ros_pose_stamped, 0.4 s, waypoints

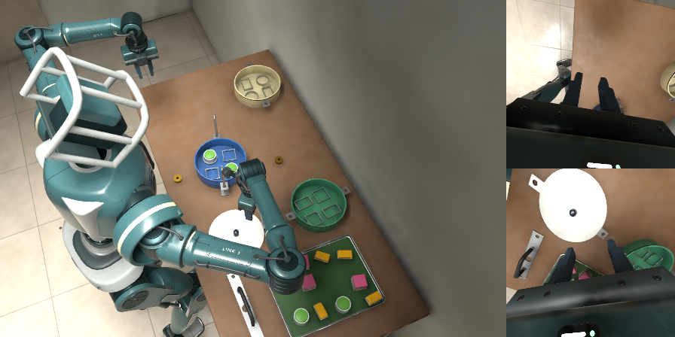R 348 -209 158, 1 0 -100, 85 52 1, 54. L 364 399 227, 0 0 -100, 94 -34 0, 28. Base. Camera -53 -742 1435, 32 42 -85, 78 -62 -1
right_pose: {position: {x: 0.3480, y: -0.2092, z: 0.1581}, orientation: {x: 0.489, y: 0.873, z: 0.004, w: 0.002}}
right_gripper: {position: 0.0543}
left_pose: {position: {x: 0.3639, y: 0.3986, z: 0.2273}, orientation: {x: 0.820, y: 0.573, z: -0.002, w: 0.000}}
left_gripper: {position: 0.0281}
base: {forward: 0.0000, left: 0.0000, turn_left: 0.000}

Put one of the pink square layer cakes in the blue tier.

right_pose: {position: {x: 0.3243, y: -0.3549, z: 0.1016}, orientation: {x: 0.484, y: 0.875, z: 0.001, w: -0.001}}
left_pose: {position: {x: 0.3639, y: 0.3986, z: 0.2270}, orientation: {x: 0.820, y: 0.573, z: -0.002, w: 0.000}}
